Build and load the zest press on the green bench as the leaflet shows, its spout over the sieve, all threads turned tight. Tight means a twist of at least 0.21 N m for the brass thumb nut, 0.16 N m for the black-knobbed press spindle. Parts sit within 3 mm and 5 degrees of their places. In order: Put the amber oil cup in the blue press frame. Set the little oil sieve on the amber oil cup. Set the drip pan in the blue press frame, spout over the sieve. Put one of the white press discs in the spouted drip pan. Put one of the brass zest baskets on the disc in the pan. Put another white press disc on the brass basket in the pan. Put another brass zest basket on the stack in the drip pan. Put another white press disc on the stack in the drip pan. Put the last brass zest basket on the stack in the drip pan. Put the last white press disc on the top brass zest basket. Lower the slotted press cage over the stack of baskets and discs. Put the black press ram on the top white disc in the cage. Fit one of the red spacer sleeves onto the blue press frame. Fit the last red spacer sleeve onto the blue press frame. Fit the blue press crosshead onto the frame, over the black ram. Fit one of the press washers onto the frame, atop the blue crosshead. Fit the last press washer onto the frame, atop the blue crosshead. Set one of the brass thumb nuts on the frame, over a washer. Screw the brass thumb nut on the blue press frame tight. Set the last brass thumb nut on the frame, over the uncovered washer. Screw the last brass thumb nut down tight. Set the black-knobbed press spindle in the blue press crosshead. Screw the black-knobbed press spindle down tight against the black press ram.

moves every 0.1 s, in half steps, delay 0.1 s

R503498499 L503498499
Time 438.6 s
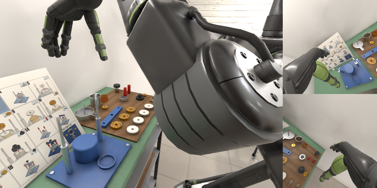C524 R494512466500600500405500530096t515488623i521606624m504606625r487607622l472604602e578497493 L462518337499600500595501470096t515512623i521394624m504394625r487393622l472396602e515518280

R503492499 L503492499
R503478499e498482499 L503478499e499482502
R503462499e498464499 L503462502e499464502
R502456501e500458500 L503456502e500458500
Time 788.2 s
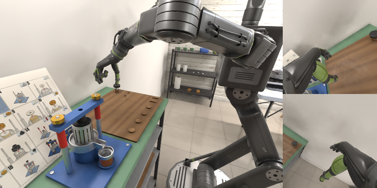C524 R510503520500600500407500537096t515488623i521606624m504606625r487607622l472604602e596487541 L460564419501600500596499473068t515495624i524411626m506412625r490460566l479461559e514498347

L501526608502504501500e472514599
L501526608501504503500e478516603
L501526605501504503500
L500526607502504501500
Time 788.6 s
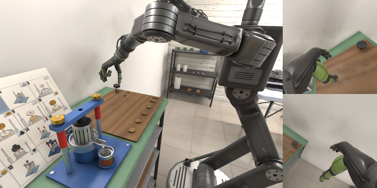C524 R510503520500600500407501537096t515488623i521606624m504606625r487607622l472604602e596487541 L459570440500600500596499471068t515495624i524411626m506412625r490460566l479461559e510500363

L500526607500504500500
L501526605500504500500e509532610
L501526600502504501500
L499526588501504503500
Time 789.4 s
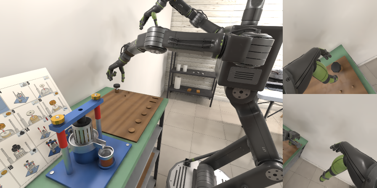C524 R510503521500600500407501537096t515488623i521606624m504606625r487607622l472604602e596487541 L459582479501600499594499466068t515495624i524411626m506412625r490460566l479461559e514515402

hold
hold
hold
hold
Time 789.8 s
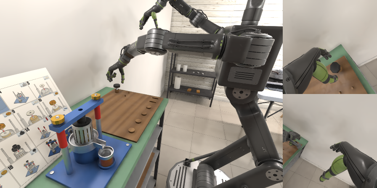C524 R510503520500600500407500536096t515488623i521606624m504606625r487607622l472604602e596487541 L459584479500600500594500466068t515495624i524411626m506412625r490460566l479461559e514516403

hold
L500496493
hold
hold
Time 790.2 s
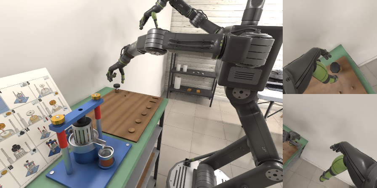C524 R510503521500600500407501537096t515488623i521606624m504606625r487607622l472604602e596487541 L458583479500600500594500466068t515495624i524411626m506412625r490460566l479461559e514516402

hold
hold
L503508495500502500500t500493500i500504500m500505500
L505520496
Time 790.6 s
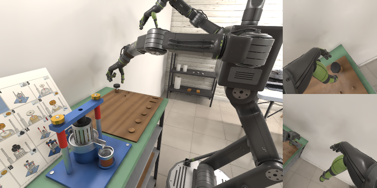C524 R510503521500600500407501537096t515488623i521606624m504606625r487607622l472604602e596487541 L458583479500600500594500466068t515495624i524411626m506412625r490460566l479461559e514516402

L502526497500504500500i500504500m500505500
L502524497502504501500t500495500i500504500m500505500
L502522497t500496500i500504500m500505500
L504516498t500496500i500505500m500505500
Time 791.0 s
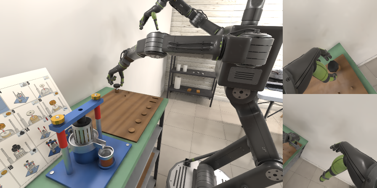C524 R510503521500600500407501537096t515488623i521606624m504606625r487607622l472604602e596487541 L459589478500600500593500463054t515487624i524417626m506419625r490460566l479461559e514519402

L504506498500502500500t500496500i500505500m500505500
Li500505500m500504500
Lt500496500i500505500m500504500
Li500506500m500504500
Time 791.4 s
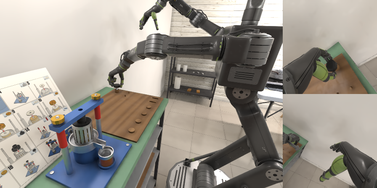C524 R510503521500600500407500537096t515488623i521606624m504606625r487607622l472604602e596487541 L459591479500600500593500463043t515483624i524424626m506424625r490460566l479461559e514521402

L502498497t500501500i500506500m500499500
Lt500496500i500502500m500501500
Lt501485498i499506499m500506499r500500498l500499498
Lt502474494i499510497m500511497r500500497l501500497
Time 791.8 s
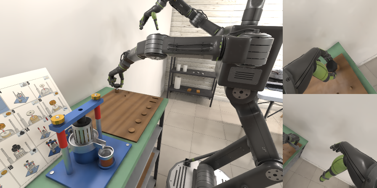C524 R510503521500600500407501537096t515488623i521606624m504606625r487607622l472604602e596487541 L459591479500600500593500463042t515483625i524426626m506425625r490460566l479461559e514521402

Lt502474493i498512497m500511496l501500497
Lt502473493i498515497m500513496r500500497l501500497
Lt502474493r500500497
Ll500500498
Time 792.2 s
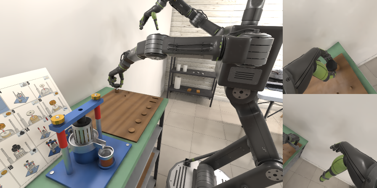C524 R510503521500600500407501537096t515488623i521606624m504606625r487607622l472604602e596487541 L459591479500600500593500463039t515480624i524426626m506426625r490460562l479461556e514521402

L502494497r500500497l500500498
L502476497
L500452496r500499497l500499498e498470496
L500436488500498500500
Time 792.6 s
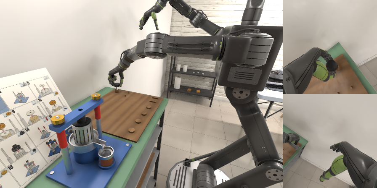C524 R510503521500600500407501537096t515488623i521606624m504606625r487607622l472604602e596487541 L459588479500600500593500463039t515480624i524426626m506427625r490460559l479461553e514520402

L498430476500494500500
L490440446500486500500r499499499l500499499
L481452414500478500500
L478462396500474500500e487462427
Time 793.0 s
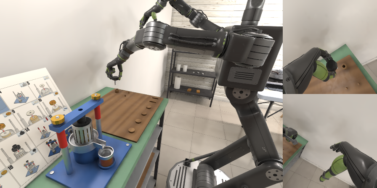C524 R510503521500600500407500537096t515488623i521606624m504606625r487607622l472604602e596487541 L456574468500600500596500472039t515480624i524426626m506427625r490458557l478459552e511508391

L479462395500474500500r500499499l500499499e492460430
L480462396500474500500
L479464397498472499500
L479464395499472497500
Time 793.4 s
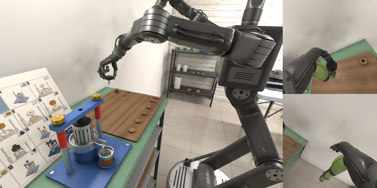C524 R510503520500600500407501537096t515488623i521606624m504606625r487607622l472604602e596487541 L451567445499600500600501492039t515480624i524426626m506427625r490458556l478458551e509501375

L480464396501472498500e505478436
L484464393500472500500e509476438
L488464395498474499500e512482440
L491466393498474499500e514484441
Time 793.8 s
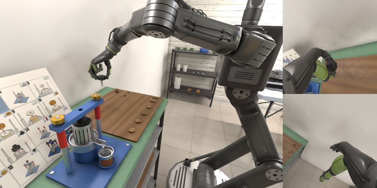C524 R510503520500600500407500536096t515488623i521606624m504606625r487607622l472604602e596487541 L448560425500600501599500511039t515480624i524426626m506427625r490458556l478458551e511497363

L496466393498472499500
L500464393500472500500
L504466395500474500500
L509466394497474501500
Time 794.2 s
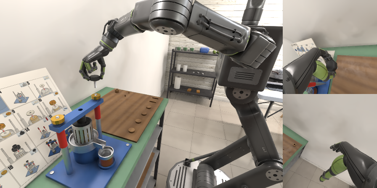C524 R510503520500600500407501537096t515488623i521606624m504606625r487607622l472604602e596487541 L447552399500600501594500533039t515480624i524426626m506427625r490458556l478458551e516494345

L512466393498472499500e528490445
L514466394498472499500e530494446
L515466395498472499500e532498447
L515468395500474500500e532500449
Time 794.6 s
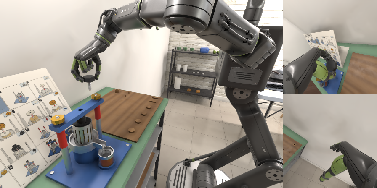C524 R510503520500600500407501537096t515488623i521606624m504606625r487607622l472604602e596487541 L450546376500600500585500552039t515480624i524426626m506427625r490458556l478458551e523493331

L515468395500474500500
L515466395498472499500
L514470397498472499500
L514486409498476499500
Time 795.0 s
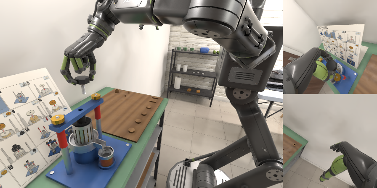C524 R510503520500600500407500537096t515488623i521606624m504606625r487607622l472604602e596487541 L452540356500600501575500567039t515480624i524426626m506427625r490458556l478458551e529494323

L512504424500482500500
L508516456499488502500
L505522484t504474493e502504497
L503516499
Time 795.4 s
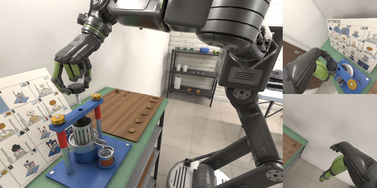C524 R510503520500600500407500537096t515488623i521606624m504606625r487607622l472604602e596487541 L454542342500600501566500575039t515480624i524426626m506427625r490458556l478458551e534498316

L503502502
hold
hold
hold
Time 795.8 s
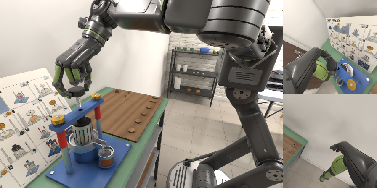C524 R510503520500600500407501537096t515488623i521606624m504606625r487607622l472604602e596487541 L454544342500600500566500575039t517480624i524426626m506427625r490458556l478458551e534498316

hold
L502496504
L503496506t501474493m499512497
hold
hold
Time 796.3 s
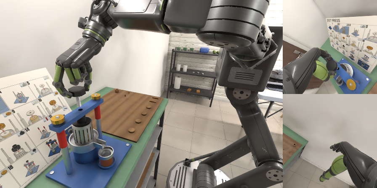C524 R510503520500600500407501537096t515488623i521606624m504606625r487607622l472604602e596487541 L454544343500600500566500575039t516480624i524426626m506427625r490458556l478458551e534498316

hold
L504506500
L506514501
L506516501e497514498
L504510500e496514500
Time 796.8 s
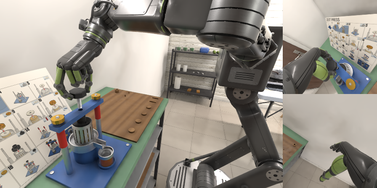C524 R510503520500600500407501537096t515488623i521606624m504606625r487607622l472604602e596487541 L454546343500600500566500575038t516480624i524426626m505427625r490458556l478458551e534499316

L503508499
L502506501
L503502502
hold
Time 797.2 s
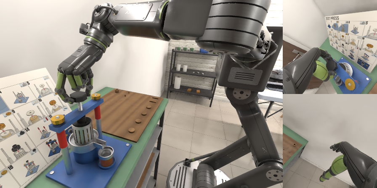C524 R510503520500600500407500537096t515488623i521606624m504606625r487607622l472604602e596487541 L454548342499600500566500575038t516480624i524426626m505427625r490458556l478458551e534501315

hold
L503502502498516499500t500474493
L503502502498532499500
L503502499500540500500
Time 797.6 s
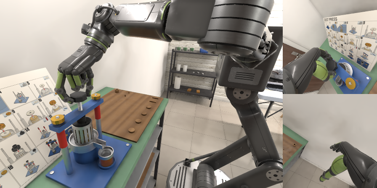C524 R510503520500600500407501536096t515488623i521606624m504606625r487607622l472604602e596487541 L454548343500600499574501567038t515480624i524426626m505427625r490458556l478458551e536502314

L503502499501540498500
L504502500501540498500
L503502502500538500500
L503502502500524500500
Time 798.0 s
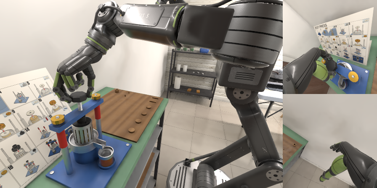C524 R510503520500600500407500537096t515488623i521606624m504606625r487607622l472604602e596487541 L454548343500600500589500546038t515480624i524426626m505427625r490458556l478458551e539505310

hold
hold
Lt501480495i499511497m501510497
Lt500493499i500504499m500503499
Lt500501500i500499500m500499500
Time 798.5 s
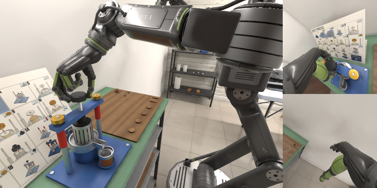C524 R510503520500600500407501537096t515488623i521606624m504606625r487607622l472604602e596487541 L454548343500600500592500540039t514480624i524426626m506426625r490458556l478458551e541506309

Lt500503500i500497500m499497500
Lt500505500i500495500m500495500
L503500499t501507500i500492500m501492500r500500503l500502504
Lt501505500i500495500m501495500r500501504l500501503
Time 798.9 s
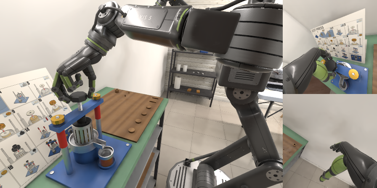C524 R509503520500600500407501537096t515488623i521606624m504606625r487607622l472604602e596487541 L454548343500600500592500540045t514483624i524423626m505423625r490458556l478458551e541506309

Li500498500r500500505l501502506
Lr500500504l501500503
L503496502i500501500r500500503l500500503
Lr500500502l500500502
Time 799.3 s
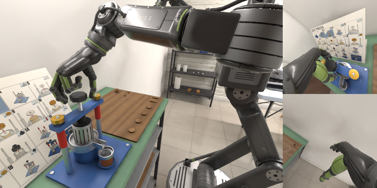C524 R510503520500600500407500537096t515488623i521606624m504606625r487607622l472604602e596487541 L454549342500600500592500540055t515488624i524418626m506418625r490458562l478460557e541506309

Lt500499500r500500502
hold
L502496501r500501501l501500501
L493496496r500501501
L484494488
L487494471r500501501l500501501
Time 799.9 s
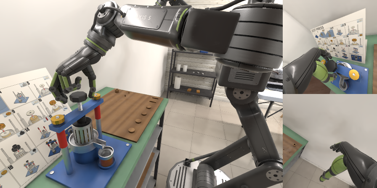C524 R510503520500600500407500537096t515488623i521606624m504606625r487607622l472604602e596487541 L453548342500600500592500540055t515488624i524419626m506418625r490459565l479460559e540506309

L490496454
L477498456t498493500
L461496472t499490500
L452496502t502489500e468476530
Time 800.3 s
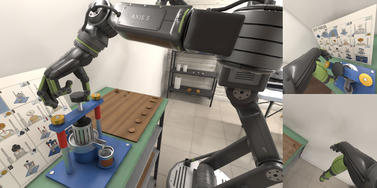C524 R510503520500600500407500537096t515488623i521606624m504606625r487607622l472604602e596487541 L450548334501600500592500540061t513495624i524419626m506418625r490460566l479461560e541506309

L457498530t505490500
L476496553t508493501
L500498563t510499501
L528498551t510507502
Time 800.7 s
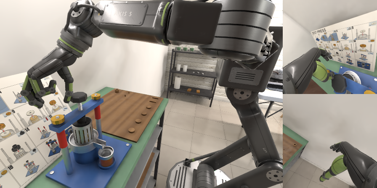C524 R509503520501600500407501536096t515488623i521606624m504606625r487607622l472604602e596487541 L441548339500600500592500539042t512475623i524419626m506418625r490460566l479461560e533502316

L548498528t506512501
L556498496t501513501
L548500470t498510500
L527500453t494508500
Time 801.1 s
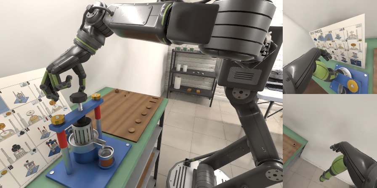C524 R510503521500600500407500537096t515488623i521606624m504606625r487607622l472604602e596487541 L449548344500600500592500540053t524486625i524419626m506418625r490460566l479461560e539505310

L505500445t493503500
L478500455t492498500
L460500474t493493500e480482518
L451498504t497490500
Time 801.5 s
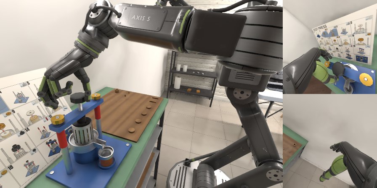C524 R510503520500600500407500536096t515488623i521606624m504606625r487607622l472604602e596487541 L450549334500600500592500540064t516498624i524419626m506418625r490460566l479461560e541507309

L457496530t502489500
L475496550t507490501
L498496562t512495501
L526498555t512504502
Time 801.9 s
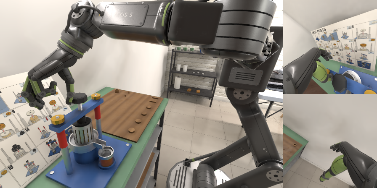C524 R509503519501600500407501536096t515488623i521606624m504606625r487607622l472604602e596487541 L441549338500600500592500539043t507476623i524419626m506418625r490460566l479461560e533502315

L549500536t510512502
L557500501t504516502
L551500469t499515501
L528500449t495511500
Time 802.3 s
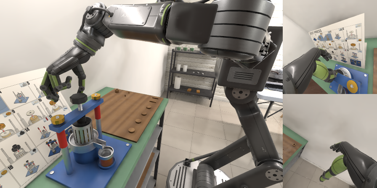C524 R510503521500600499407501537096t515488623i521606624m504606625r487607622l472604602e597487541 L449549344500600500592500539052t524485625i524419626m506418625r490460566l479461560e539505310

L503500444
L477500456t493499500
L459500476t494493500
L451498504t497490500e468478530
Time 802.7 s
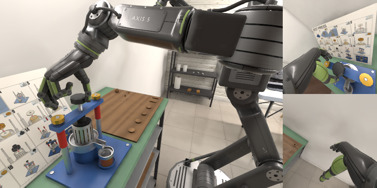C524 R510503520500600500407500536096t515488623i521606624m504606625r487607622l472604602e596487541 L449549333500600500592500540066t514500624i524419626m506418625r490460566l479461560e539506310

L457498530t502488500e462474538
L475496550t508488501
L498498562t512494501
L526498555t513503502
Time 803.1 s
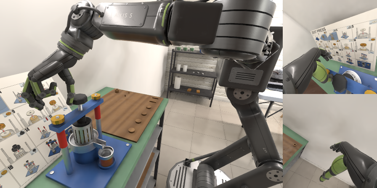C524 R509503519501600500407501536096t515488623i521606624m504606625r487607622l472604602e596487541 L441549338500600500592500539043t506477622i524419626m506418625r490460566l479461560e533502316

L549500536t511512502
L556500500t505515502
L551500469t500514501
L529500450t496511500
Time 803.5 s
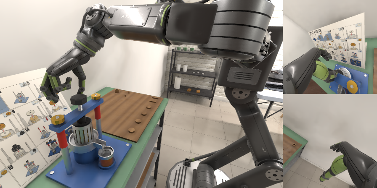C524 R510503521500600499407501537096t515488623i521606624m504606625r487607622l472604602e597487541 L448549345500600500592500539049t523482624i524419626m506418625r490460566l479461560e537503312

L505500445t495506500
L477500456t494499500
L457500475t493493501
L451498504t495489500e468476530
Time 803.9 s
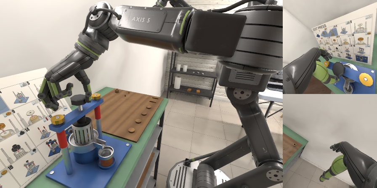C524 R510503520500600500407500536096t515488623i521606624m504606625r487607622l472604602e596487541 L450550334500600500592500540066t518500624i524419626m506418625r490460566l479461560e541506309

L454498531t501487501
L474496552t507488501
L498498562t512493501
L527498553t513503501
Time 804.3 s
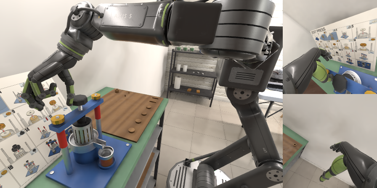C524 R509503519501600500407501536096t515488623i521606624m504606625r487607622l472604602e596487541 L441550338501600500592500539043t506477623i524419626m506418625r490460566l479461560e533502316

L548500533t511511501
L556500500t505515502
L554500476t500515501
L542500476t496511501
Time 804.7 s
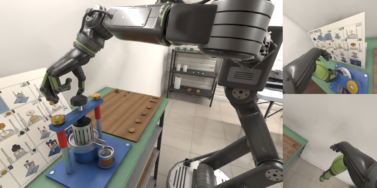C524 R510503521500600500407501537096t515488623i521606624m504606625r487607622l472604602e597487541 L448550345500600500592500539048t524482624i524419626m506418625r490460566l479461560e536503312

L528500488t494506500
L514498504t494500500
L506498510t495497500
L504498509t496496500
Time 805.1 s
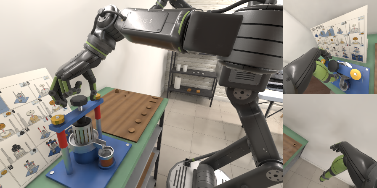C524 R510503520500600500407500536096t515488623i521606624m504606625r487607622l472604602e596487541 L454550341500600500592500540058t518492625i524419626m506418625r490460566l479461560e541506308

Lt498497500
hold
Lt500499500
hold
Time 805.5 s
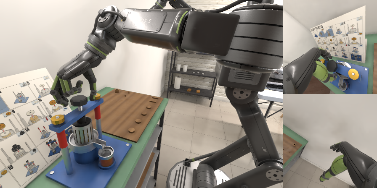C524 R510503520500600500407501537096t515488623i521606624m504606625r487607622l472604602e596487541 L454551342500600500592500540055t515489625i524419626m506418625r490460566l479461560e541506308

L498498499
L494500494
L495500469
L492498447
